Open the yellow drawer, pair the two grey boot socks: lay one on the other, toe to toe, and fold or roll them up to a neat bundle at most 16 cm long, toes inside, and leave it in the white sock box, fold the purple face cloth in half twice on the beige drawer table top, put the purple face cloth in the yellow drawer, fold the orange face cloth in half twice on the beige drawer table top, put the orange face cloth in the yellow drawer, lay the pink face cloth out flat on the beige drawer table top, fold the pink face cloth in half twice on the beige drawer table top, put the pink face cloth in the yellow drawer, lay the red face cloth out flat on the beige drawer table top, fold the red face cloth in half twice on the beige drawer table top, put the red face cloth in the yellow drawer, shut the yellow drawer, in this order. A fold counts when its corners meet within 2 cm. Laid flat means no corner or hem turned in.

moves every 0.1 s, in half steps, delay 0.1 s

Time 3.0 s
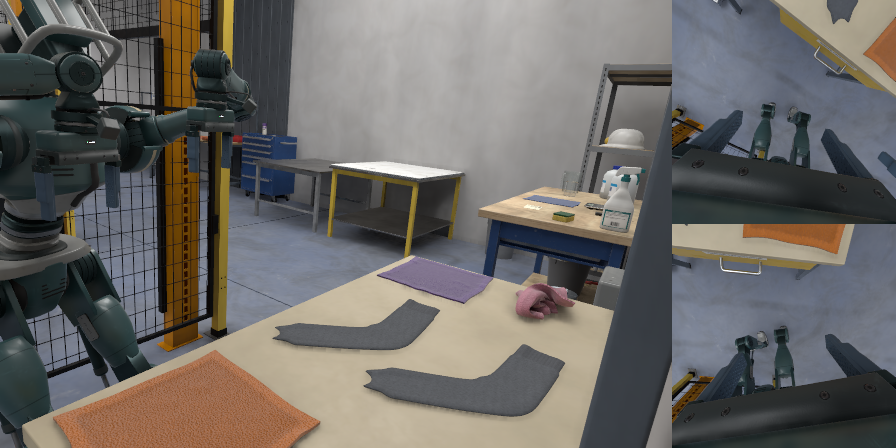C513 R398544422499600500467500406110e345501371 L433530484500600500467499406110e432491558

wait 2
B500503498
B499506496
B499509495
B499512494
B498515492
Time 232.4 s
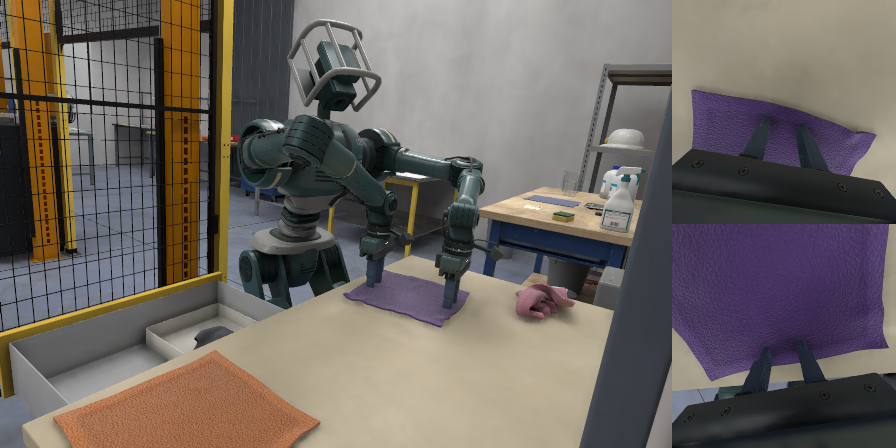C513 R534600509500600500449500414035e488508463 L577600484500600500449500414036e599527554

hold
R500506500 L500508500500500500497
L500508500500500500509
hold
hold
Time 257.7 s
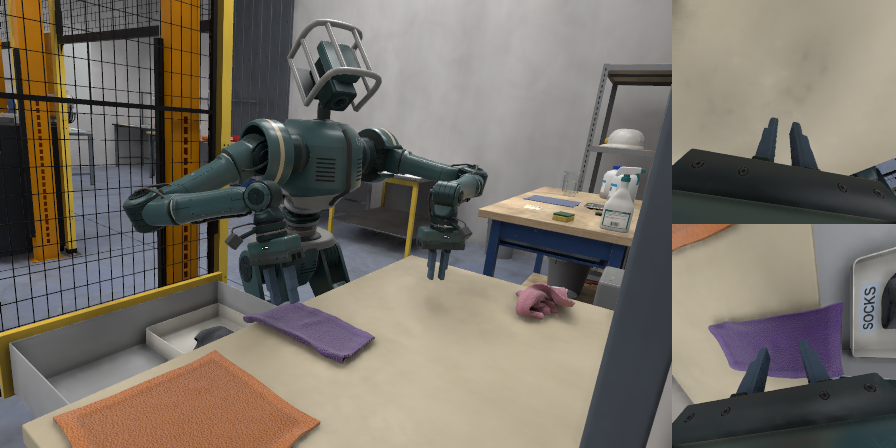C513 R482589448529593478426536556041e398556486 L572591504500600499401500487018e608534570

R473498527480502474500
R473506527480500474500
R475510526481500476500
R473510524481500476500
R473510524480500474500
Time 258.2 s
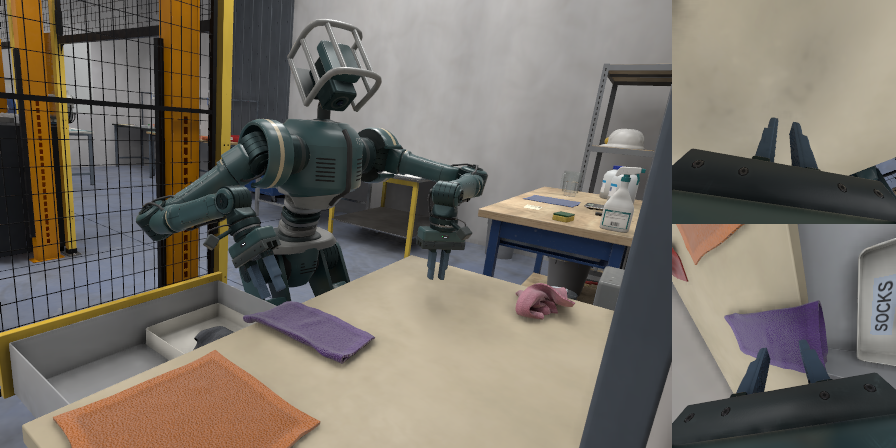C513 R475588456550579463438562548041e392570520 L572590504500600499401500487018e609534570

R473510527480500474500
R476508530481500476500
R478510528480500477500e533490617
R480518523479500476500e551502606
R487528515480500474500e563516585
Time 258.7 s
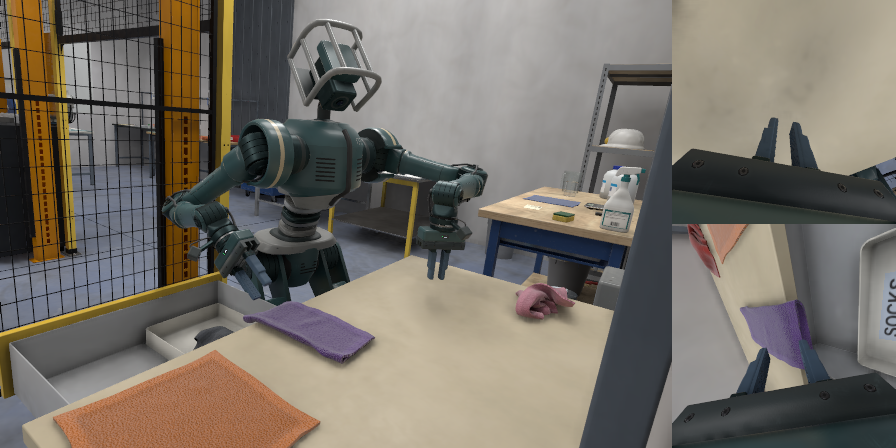C513 R468590463566557451455582535041e396570555 L572590504500600499401500487018e608534570

R492532509481500476500e562522560
R498528506485500481500e546516535
R497518503489500488500
R499510502
hold
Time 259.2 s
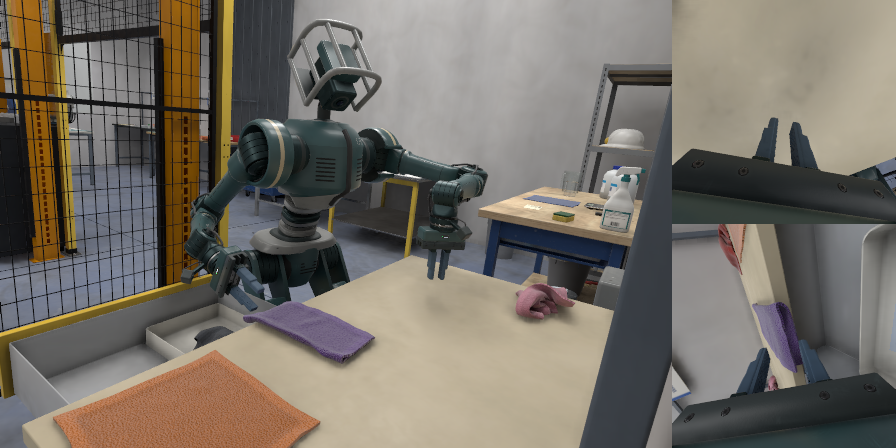C513 R466597466574535443472594521041e409573570 L572590504500600499401500487018e608534570

hold
hold
R503500500500500500513
R506504500
R508506499
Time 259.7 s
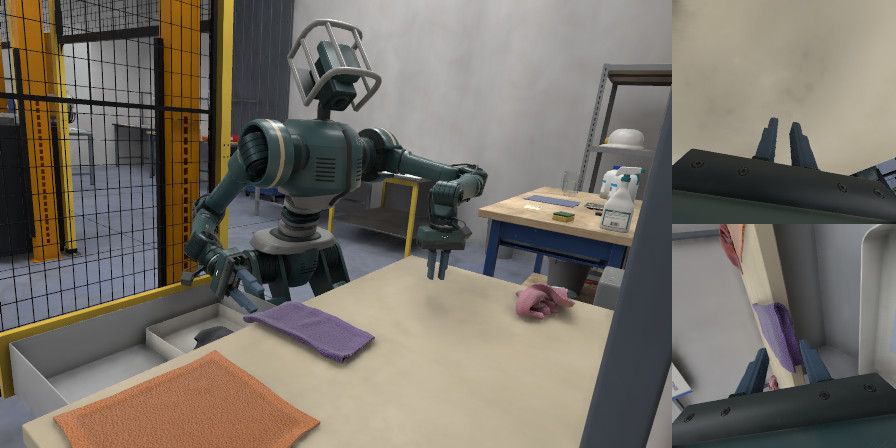C513 R466598466574535443472594521048e410573570 L572590504500600499401500487018e608534570

R507508498
R507508498
R508508499
R510508498
R510506498
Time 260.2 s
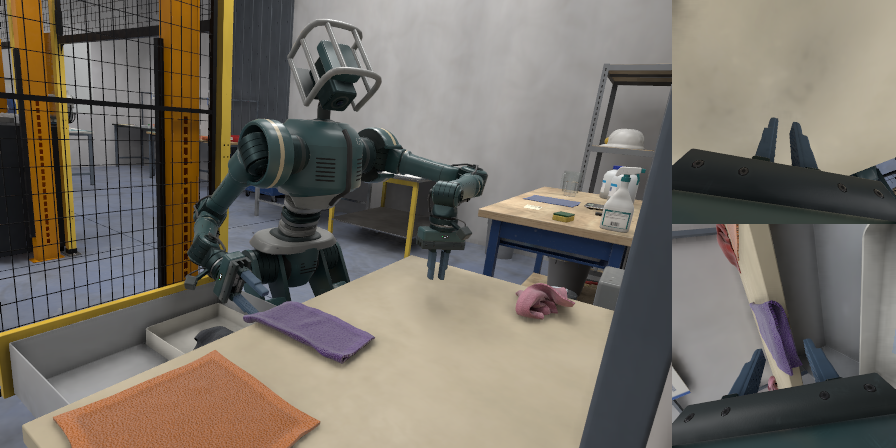C513 R468600465574535443473594521054e411575570 L572590504500600499401500487018e608534570

R508504497
R508504497
R510502495
R509500492
R509500492
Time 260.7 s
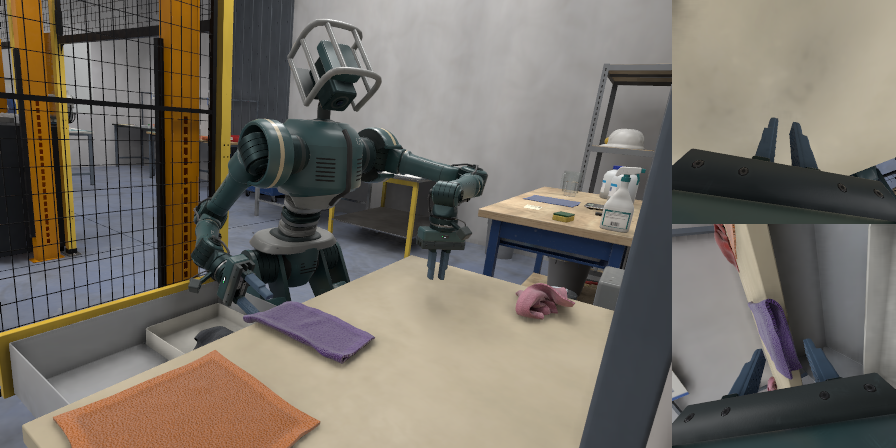C513 R471601464575535443473594521054e411577568 L572590504500600499401500487018e608534570

R508502494
R508502494
R509502492
R511502494
R510500495
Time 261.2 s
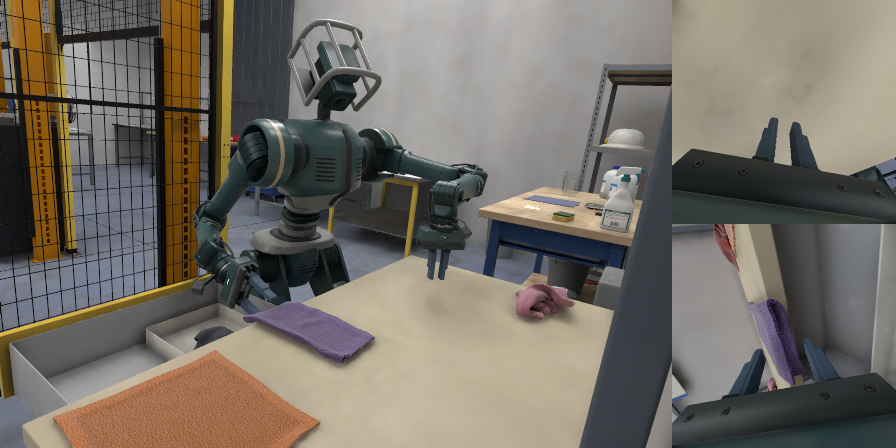C513 R473601462575535443473594521054e412578566 L572590504500600499401500487018e608534570

R508500494
R509500492
R508502494
hold
hold
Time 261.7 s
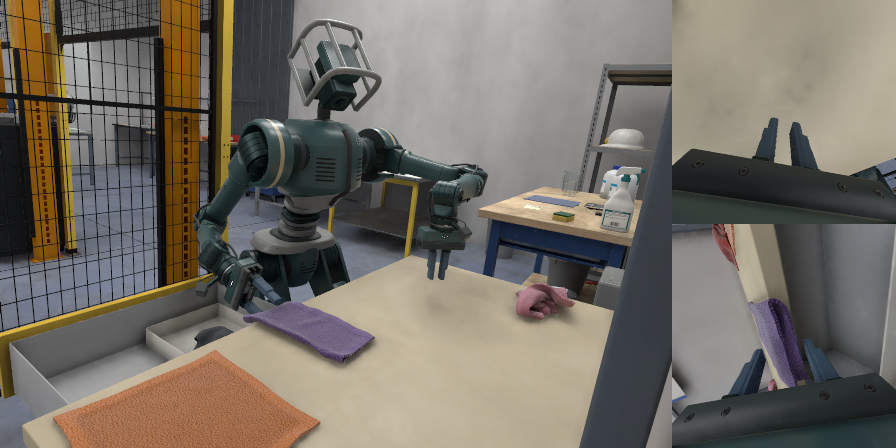C513 R476601461574535443473594521054e413580564 L572590504500600499401500487018e608534570

hold
R500498500500500500460
R500498500500500500460
R500498500500500500460
R501498498500500500460
R501498498
